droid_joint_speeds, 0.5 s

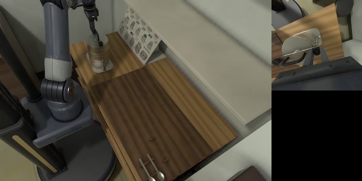R joints -51 36 70 0 74 56, 376 395 212, 0 0 -100, 8 100 0, 24. Torso joints 453. Base. Camera 69 -564 907, 35 48 -80, 86 -51 7

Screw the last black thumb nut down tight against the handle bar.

[0.00, 0.01, -0.01, 0.00, 0.02, 0.85, 1.00, 0.000, 0.000, 0.000, 0.000]
